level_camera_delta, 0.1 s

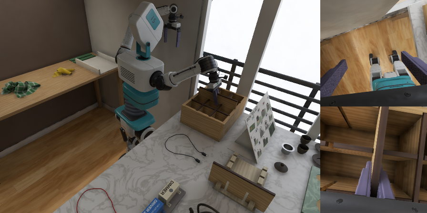R 445 836 1222, 26 94 -21, -63 0 -78, 10. L 110 548 1641, 0 100 0, 66 0 -75, 128. Base. Camera 982, 2 59 81, 100 -4 0

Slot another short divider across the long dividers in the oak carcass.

R499538500500500500490 L500500500
